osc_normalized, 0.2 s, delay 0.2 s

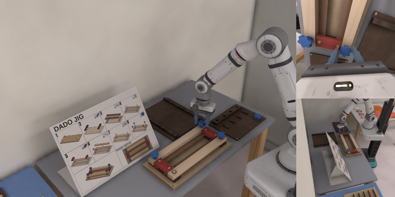R 469 195 930, 0 0 -100, 85 53 0, 44. Base. Camera -525 1032 1922, 73 -40 -55, -50 -87 -4

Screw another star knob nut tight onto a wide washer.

[-0.001, 0.000, -0.002, 0.000, 0.000, 0.665, 0.21, 0.000, 0.000, 0.000]
